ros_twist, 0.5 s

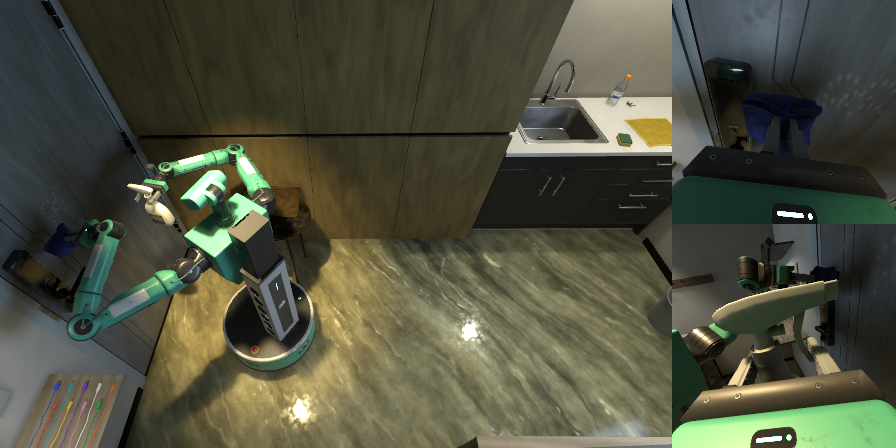R 494 126 1144, -40 92 -1, 92 40 1, 68. L 469 456 1234, 80 56 -22, 57 -82 0, 12. Base. Camera -949 512 2374, 38 -50 -78, -81 -59 -2

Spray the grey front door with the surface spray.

right_twist: {linear: {x: 0.016, y: 0.159, z: 0.037}, angular: {x: -0.01, y: 0.00, z: 0.39}}
right_gripper: {position: 0.066}
left_twist: {linear: {x: 0.001, y: 0.002, z: 0.002}, angular: {x: 0.00, y: -0.01, z: 0.00}}
left_gripper: {position: 0.006}
cmd_vel: {linear: {x: 0.000, y: 0.000}, angular: {z: 0.000}}
